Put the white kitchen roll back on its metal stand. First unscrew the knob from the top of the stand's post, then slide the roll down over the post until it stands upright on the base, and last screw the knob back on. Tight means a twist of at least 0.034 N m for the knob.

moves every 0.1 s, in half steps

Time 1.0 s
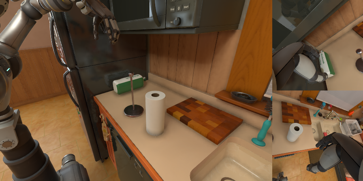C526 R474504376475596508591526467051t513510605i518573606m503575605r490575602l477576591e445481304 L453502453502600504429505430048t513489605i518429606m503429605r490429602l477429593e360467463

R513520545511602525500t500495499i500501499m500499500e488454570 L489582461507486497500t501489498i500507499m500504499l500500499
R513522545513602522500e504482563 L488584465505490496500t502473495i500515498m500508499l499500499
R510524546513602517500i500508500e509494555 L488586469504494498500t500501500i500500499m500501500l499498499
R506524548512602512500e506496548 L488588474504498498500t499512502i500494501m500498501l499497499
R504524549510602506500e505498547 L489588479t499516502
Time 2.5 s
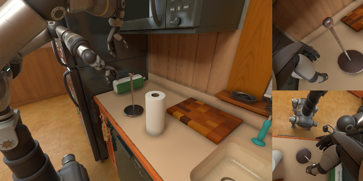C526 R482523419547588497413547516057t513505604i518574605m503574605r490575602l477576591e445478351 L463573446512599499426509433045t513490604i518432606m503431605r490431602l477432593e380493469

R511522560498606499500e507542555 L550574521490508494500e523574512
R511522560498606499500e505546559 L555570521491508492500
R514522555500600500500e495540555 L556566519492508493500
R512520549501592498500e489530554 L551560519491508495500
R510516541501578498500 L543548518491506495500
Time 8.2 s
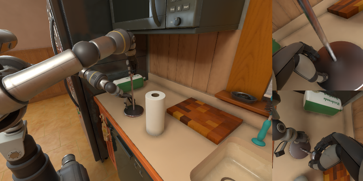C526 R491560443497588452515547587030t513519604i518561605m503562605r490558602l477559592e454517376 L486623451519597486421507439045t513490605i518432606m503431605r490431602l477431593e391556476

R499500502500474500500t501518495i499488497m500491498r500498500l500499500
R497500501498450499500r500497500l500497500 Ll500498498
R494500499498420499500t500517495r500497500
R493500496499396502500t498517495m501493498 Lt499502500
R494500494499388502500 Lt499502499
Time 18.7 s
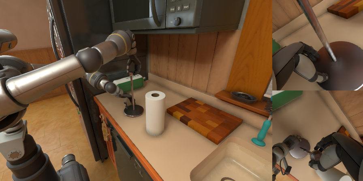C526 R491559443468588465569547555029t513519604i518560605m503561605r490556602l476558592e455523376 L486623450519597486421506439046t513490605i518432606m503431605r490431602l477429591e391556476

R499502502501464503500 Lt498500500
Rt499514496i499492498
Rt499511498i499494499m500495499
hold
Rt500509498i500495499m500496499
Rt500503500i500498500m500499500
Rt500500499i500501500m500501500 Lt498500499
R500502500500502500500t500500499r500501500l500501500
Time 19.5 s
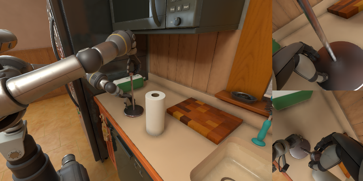C526 R491559443470588463563547562032t513517605i518561605m503562605r490556602l476558592e455523376 L486623450519597486421506439045t513490605i518432606m503431605r490431602l477429591e391556476

Rt500500499i500501500m500501500r500502500l500502500
R501500498500502500500t500499500i500501500m500501500r500502500 Lt498500500
R500500500500506500500t500497500i500503500m500504500r500504500l500504500
R501500498505520496500t500493501i500507500m500508500r500508500l500508500e509488482
R502500497509538489500i500508500r500511500l500510500
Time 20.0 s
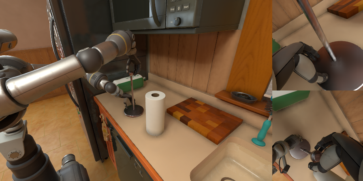C526 R491559443469589467568545558040t513513604i518565605m503567605r490561602l476563592e456522374 L486623450519597486421506439046t513490604i518432606m503431605r490431602l477429591e391556476

R503500495513562482500t500497500i500504500m500503500
R500502496514582476500m500499500l501504500
R499500497513590470500
R497500498508590467500
R496500500502590466500
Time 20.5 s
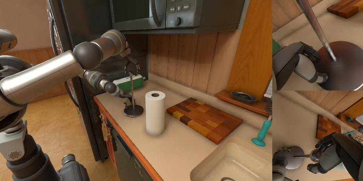C526 R491559443480598497598520498046t513510604i518569605m503569605r490569602l477571592e458516367 L486623450519597486421507439046t513490604i518432606m503431605r490431602l477429591e391556476

R497500501498588468500
R499500502497572475500
R499502502494552483500 L499508502
R500502500496528491500
R502502501499510497500
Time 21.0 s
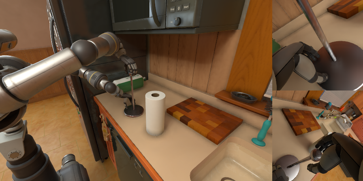C526 R491559443500600500583500444046t513510604i518569605m503569605r490569602l477571592e451516379 L486623450519597486421506439046t513490604i518432606m503431605r490431602l477429591e391556476

R503500499
Lt498501501
Rt500502500i500498500m500498500r500498500
Rt500506500i500495500m500495500r500495500l500496500
R502502501500498500500t500509500i500492500m500492500r500492500l500493500
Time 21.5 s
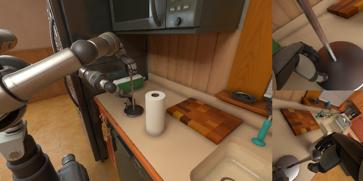C526 R491559443500600500583500444039t513514604i518566605m503565605r490566602l477568592e451516379 L486623450519597486421507439045t513490605i518432606m503431605r490431602l477429591e391556476

Rt500511500i500490500m500490500r500490500l500491500
Rt500504500i500495500m500498500r500494500
R502500501499498502500t500503499m500500499r500496500l500494500
R499500502499494502500t501510498i499495499m500498499
R499502502500480500500t501511497 Lt498501499
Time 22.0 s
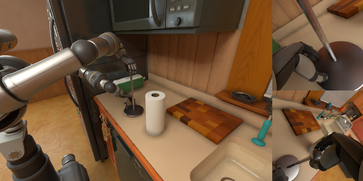C526 R491559443500600500585500447027t513522604i518560606m503561605r490557602l477558592e451516379 L486623450519597486421506439046t513490605i518432606m503431605r490431602l477429591e391556476

R500500500500462500500t500507499
R500500500500440500500t500508498i500494498m501497499
R500500500500422500500
R500500500500414500500t500511497i500491498m500494499r500497500l500497500
R500500500502412501500m500494499
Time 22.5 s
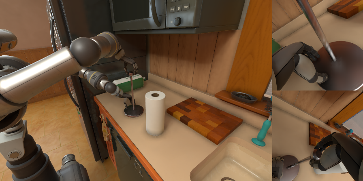C526 R491559443500600499599500511026t513522604i518559605m503560605r490556603l477557592e458513363 L486623450519597486421507439046t513490604i518432606m503431605r490431602l477429591e391556476

R500500500502414501500
R500500500500414500500
R500500500500412500500
R500500500500416500500
R500500500500432500500
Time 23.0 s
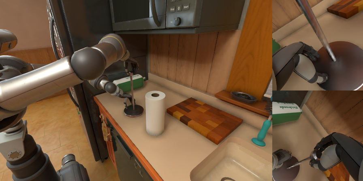C526 R491559443500600500562500578026t512521604i518559605m503560605r490554602l477555592e465519347 L486623450519597486421507439046t512490604i518432606m503431605r490431602l477429591e391556476

R500500500500450500500i500493499
R502498501500472500500
R500498500t502512498 Lt498501501
R499496502t502512497i499493498
R502496501
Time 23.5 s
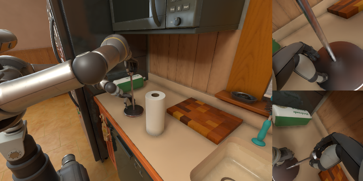C526 R491558443500600500547500588026t513521604i518559605m503560605r490554602l477555592e466522345 L486623450519597486421507439046t512490605i518432606m503431605r490431602l477429591e391556476

R502496501
hold
Lt499501500
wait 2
L497506501
R500496500 L497504501
R500490500t500512497 L499496502t499501500
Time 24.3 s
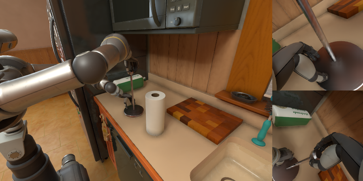C526 R491557443500600500547500588025t513521604i518559605m503560605r490554602l477555592e466522345 L485623450519597486421506439045t512489605i518432606m503431605r490431602l477429591e391556476

R501486498 L497490501501498498500t499501499
R502486489 L495484501501494498500
R502486478e499488478 L490482501501490498500t501500500
R501490463 L484482500500484496500
R504498451500502500500 L478486498501478494500
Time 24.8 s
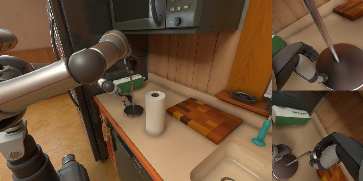C526 R491553437501600500548500588025t513521604i518559605m503560605r490554602l477555592e466520340 L482619451523597489427509432046t512490605i518432606m503431605r490431602l477429591e390555478

R505512438499506502500 L474490501501472494500
R504526430499508502500 L471490501501470494500
R504544430500508500500 L469492500501468494500
R505558438500508500500 L468494499501468494500
R504574446500508500500 L469494500503468495500
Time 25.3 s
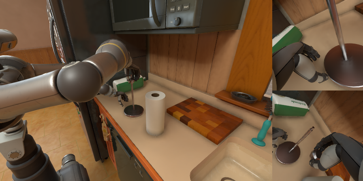C526 R492564419500600500554500584025t513521604i518559605m503560605r490554602l477555592e467524323 L474616451530595498451514414046t513490605i518432606m503431605r490431602l477429591e388556478

R503586455500506500500 L469492500503468495500
R502594466e501534468 L470492499501468494500
R501600475e501532479 L470492499501466494500
R502604485 L471494501501468494500e512492491
R501604491 L472494500501470494500e515478490
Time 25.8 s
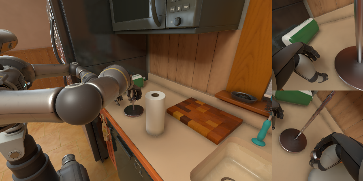C526 R493591412500600500556500583025t513521604i518559605m503560605r490554602l477555592e467534315 L466614452535593510480517403046t513490605i518432606m503431605r490431602l477429591e390557477

R500604496t499511497 L477494500502474497500e516476489
R501600498 L481496500502480497500e515478490
R500594500 L487498502501486498500e511480493
R500584500 L493500500500492500500e508486495
R500568500 L497498501500496500500e504492498
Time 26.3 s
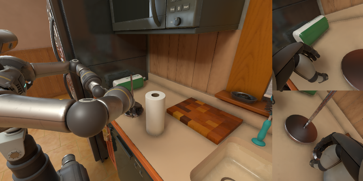C526 R493616411500600500555500583026t512521604i518559605m503560605r490554602l477555592e468546317 L463613452536592516495519402046t513490605i518432606m503431605r490431602l477429591e394551475

R500556500 L497500501500498500500
R502540501
R500530500 L500500500
R500518500
R500512500
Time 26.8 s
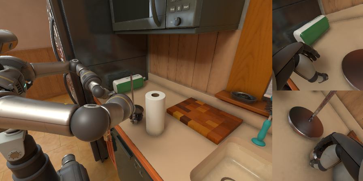C526 R493625411500600500555500583026t512521604i518559605m503560605r490554602l477555592e468551319 L462613452536592516496519402046t513490605i518432606m503431605r490431602l477429591e394551475

R499508502
Rt502512497
hold
hold
Rt500506499i500497499m500497499
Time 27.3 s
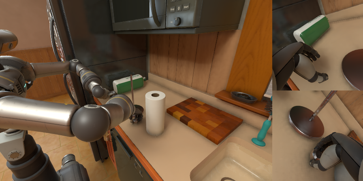C526 R493626411500600500555500583026t513521604i518559605m503560605r490554602l477555592e468552320 L462613452536592516496519402046t513490605i518432606m503431605r490431602l477429591e394551475

R500500500500502500500t499500500i500499500m500500501
Rt499499500i500501500m500501500r500501500l500501500
hold
Rt500499500i500501500m500501500r500502500l500502500
R500500500500502500500i500501500m500502500r500502500l500502500
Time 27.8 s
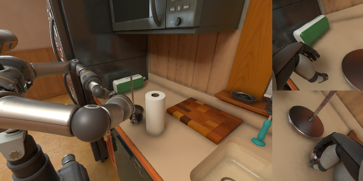C526 R493626411500600500556500583030t512519604i518561605m503561605r490556602l477557592e468552320 L462613452535592516496519402046t513490605i518432606m503431605r490431602l477429591e394551475

R500496500t500495500i500505500m500505500r500505500l500506500
R500490500t500492500i500508500m500508500r500511500l500511500
R501484498i500506500m500505500r500511500l501511499
R500476500t501495500r500508500l500508499
R497462501502502501500i500501500
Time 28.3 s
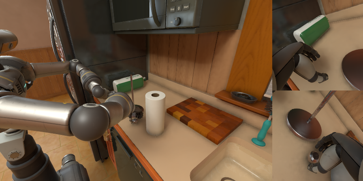C526 R492621411500600500557500582045t512511604i518568605m503568605r490568603l477570592e468551319 L462613452535592516496519402046t513490605i518432606m503431605r490431602l477429591e394551475

R495450501
R490438501504506500500
R489426503506510501500
R489416503506512501500
R489408503508514502500
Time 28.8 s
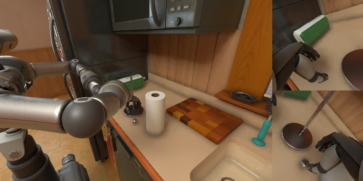C526 R490602412499600505564496577045t513510604i518568605m503568605r490569603l477570591e467544315 L462613452536592516496519402046t513490605i518432606m503431605r490431602l477429591e394551475

R492404502508518502500e496458488
R499402502507520504500
R510404499509520505500
R519408495510522506500
R534414490510526506500
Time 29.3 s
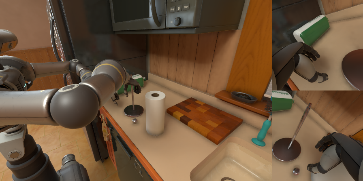C526 R492576412497599514578493562046t513510604i518568605m503568605r490569603l477570591e466534312 L462613452535592516496519402046t513490605i518432606m503431605r490431602l477429591e394551475

R545422487510528506500
R556434480511528509500
R566448474513528510500
R571464468517526510500
R573478464520526510500e493500480
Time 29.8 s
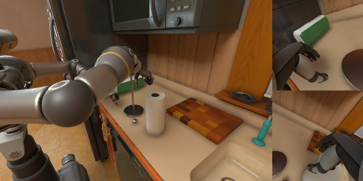C526 R509561405494596529592494539046t513510604i518568605m503568605r490569603l477570591e465530309 L462613452536592516496519402046t513490605i518432606m503431605r490431602l477429591e394551475

R573492460520524510500
R570502458522522511500
R563510456523522512500
R556516457524520510500
R545516464521514508500
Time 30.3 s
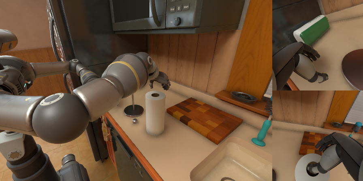C526 R526562395492587550598498519046t513510604i518568605m503568605r490569603l477570591e463535303 L462613452535592516496519402046t513490605i518432606m503431605r490431602l477429591e394551475

R534514471518512506500
R521510480511508504500
R513508487507504504500
R506504494503502502500
hold
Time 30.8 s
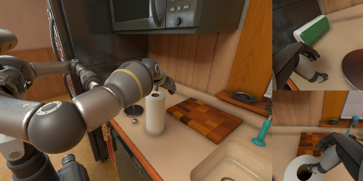C526 R530564391492582557599500514046t513510604i518568605m503568605r490569603l477570591e462537300 L462613452536592516496519402046t513490605i518432606m503431605r490431602l477429591e394551475

hold
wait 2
R502502501
R501506503
R500514504
R498518503
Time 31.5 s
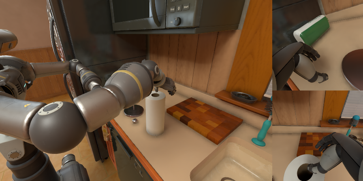C526 R530566391492582557599500514046t513510604i518568605m503568605r490569603l477570591e462538300 L462613452535592516496519402046t513490605i518432606m503431605r490431602l477429591e394551475

R500522504
R500526504
R499526506
R499526506
R499524509
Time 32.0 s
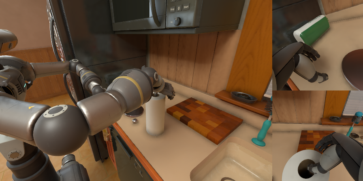C526 R530573393492582557599500514046t513510604i518568605m503568605r490569603l477570591e463540301 L462613452535592516496519402046t513490605i518432606m503431605r490431602l477429591e394551475

R500520507
R499516506
R500514504
R500510504
hold
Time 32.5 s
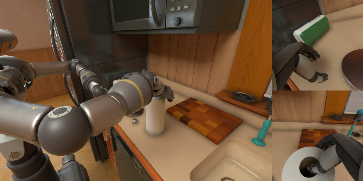C526 R530577395492582557599500514046t513510604i518568605m503568605r490569603l477570591e463542302 L462613452535592516496519402046t513490605i518432606m503431605r490431602l477429591e394551475

R500502500
R500500500
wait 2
Rt500504500i500496500m500496500r500496500l500495500
Rt500506500i500495500m500495500r500495500l500494500
Ri500495500m500495500r500495500l500494500
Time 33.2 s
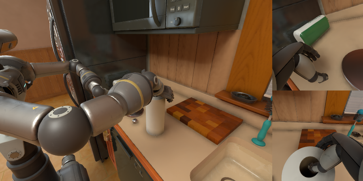C526 R530577395492582557599500514038t513514604i518564605m503564605r490565603l477565591e463542302 L462613452536592516496519402046t513490605i518432606m503431605r490431602l477429591e394551475

Rt500504500i500495500m500495500r500494500l500494500
Rt500504500i500495500m500495500r500494500l500494500
Rt500504500i500495500m500494500r500494499l500494500
Rt500504500i500501500m500494500r500494500l500495500
Rt500504500i500502500m500497500r500494500l500495500
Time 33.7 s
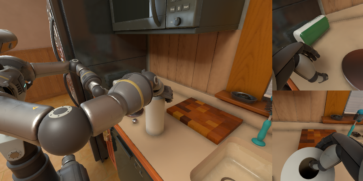C526 R530577395492582557599500514028t513518605i518561605m503558606r490556603l476557592e463542302 L462613452535592516496519402046t513490605i518432606m503431605r490431602l477429591e394551475

Rt500502499i500497499
Rt500509498i500492499m501497498r500498499
Rt501516496i499490498m501495498r500496499
Rt501518495i499491498
Rt501518495m500495498r500497499
R500496500r501496499l500499500
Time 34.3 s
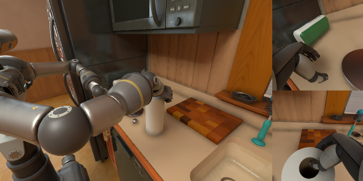C526 R530577395492582557599500514024t513520604i517557605m504556605r489555603l476554591e463542302 L462613452536592516496519402046t513490605i518432606m503431605r490431602l477429591e394551475

R498488499i500491498m500494498
R498478499
R494464499i500492498m500495499e498480496
R487452499
R482434499
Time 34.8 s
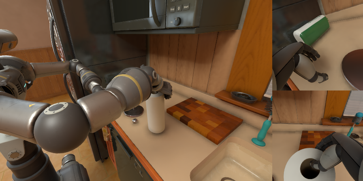C526 R529570394492582557599500514023t511520604i517556605m503556605r490555603l476553591e463538301 L462613452536592516496519402046t513490605i518432606m503431605r490431602l477429591e394551475

R479424497
R474414496t504518495
R470408496
R470404496
R470404496
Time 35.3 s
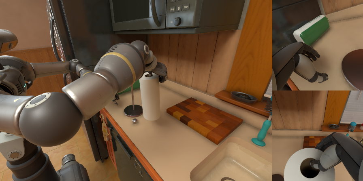C526 R522547393492582557599500514023t512520604i517556605m503555605r490554603l476553591e461531299 L462613452535592516496519402046t513490605i518432606m503431605r490431602l477429591e394551475

R469404498
R467406497e494458506
R465406500
R464410506
R463416515
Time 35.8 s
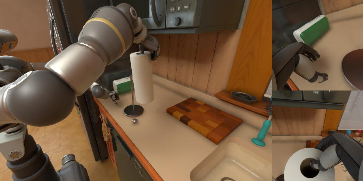C526 R513522394492582557599500514022t512521604i517556605m503555605r490554603l476553591e460521301 L462613452535592516496519402046t513490605i518432606m503431605r490431602l477429591e394551475

R460424520
R456434530
R458446540
R459458550
R461472558
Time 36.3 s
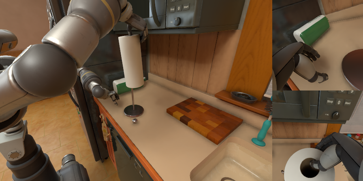C526 R501506403492582557599500514022t512521604i517556605m503555605r490554603l476553591e460512310 L462613452535592516496519402046t513490605i518432606m503431605r490431602l477429591e394551475

R463482562e500470547
R470490566e499472548
R479494567
R486498566t504517496m500496499r500496498
R494500564
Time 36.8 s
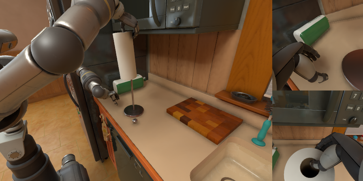C526 R494503421492582557599500514022t512521604i517556605m503555605r490554602l476553591e460506324 L462613452535592516496519402046t513490605i518432606m503431605r490431602l477429591e394551475

R503498562
R509498559
R512498554
R515498546
R516498540
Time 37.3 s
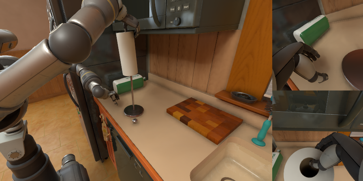C526 R497503437492582557599500514022t513521605i517556605m503555605r490554602l476553591e460504339 L462613452535592516496519402046t513490605i518432606m503431605r490431602l477429591e394551475

R514498532
R511498525t503517495r500498499
R507498516
R506498510
hold
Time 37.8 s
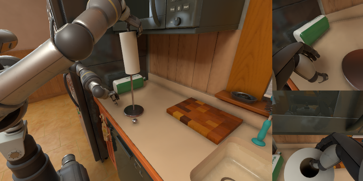C526 R500503443492582557599500514022t513521604i517556605m503555606r489554602l476553591e459504347 L462613452535592516496519402046t513490605i518432606m503431605r490431602l477429591e394551475

hold
hold
hold
hold
R498496499
